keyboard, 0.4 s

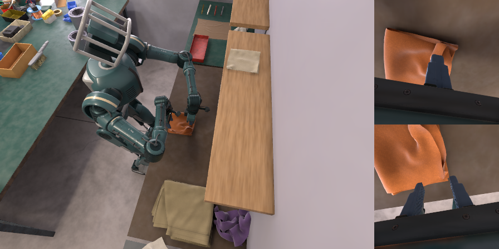R -104 1071 673, 16 99 -2, -16 0 -99, 46. L 24 1079 680, -6 100 -6, -17 -7 -98, 0. Base. Camera 1929, 0 85 53, 100 0 0

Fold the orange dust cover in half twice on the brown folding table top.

L> d2 f20 w20 k6 j1
